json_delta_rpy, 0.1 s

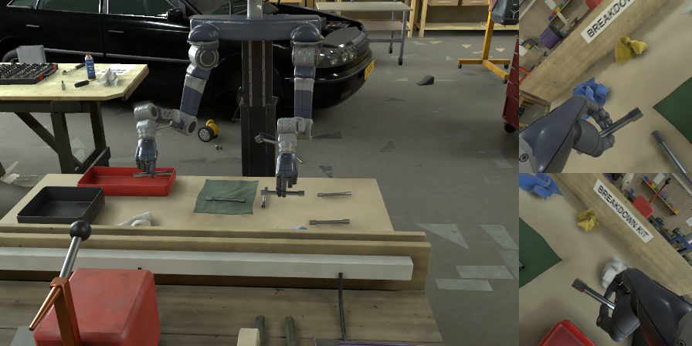R 488 -357 933, 0 0 -100, 99 17 0, 3, tips 17 33 107, 18 58 108, 6 45 63, -10 43 56, -22 42 51. L 542 121 905, 0 0 -100, -100 3 0, 15, tips 14 -30 124, 23 -60 125, 6 -60 126, -10 -43 56, -22 -42 51. Base. Camera 2168 138 1744, -90 -5 -43, -5 100 -1

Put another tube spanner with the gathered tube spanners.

{"right": {"grip": 0.00}, "left": {"position": {"x": -7.5, "y": -15.2, "z": 0.3}, "rotation": {"roll": 0.0, "pitch": -0.1, "yaw": -0.2}, "grip": 0.01}}
